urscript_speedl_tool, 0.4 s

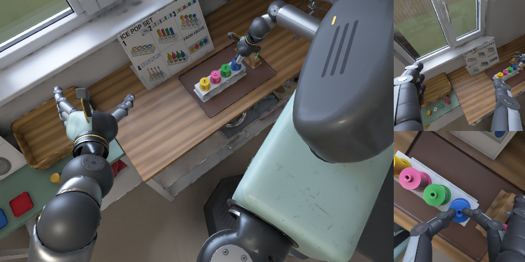R 128 1002 762, -32 94 10, 29 0 96, 10, tips 0 -15 142, 23 98 133, 0 12 144, -23 98 133. L -256 496 279, -27 45 85, 95 28 15, 126, tips 0 76 145, 23 -74 147, 0 -74 147, -23 -74 147. Base. Camera 1902, -5 93 37, 100 6 0

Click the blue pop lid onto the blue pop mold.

speedl(in_tool([0.013, 0.005, -0.040, 0.00, 0.01, 0.00]), a=5) # right
rq_move(167) # right
set_thumb([0.000, -0.034, 0.005]) # right
set_index([0.000, 0.008, -0.007]) # right
set_middle([0.000, 0.039, 0.008]) # right
set_ring([0.000, 0.008, -0.007]) # right
speedl(in_tool([0.002, 0.003, 0.001, 0.00, 0.00, 0.00]), a=5) # left
rq_move(0) # left
set_thumb([0.000, 0.000, 0.000]) # left
set_index([0.000, 0.000, 0.000]) # left
set_middle([0.000, 0.000, 0.000]) # left
set_ring([0.000, 0.000, 0.000]) # left
set_base([0.000, 0.000, 0.000])
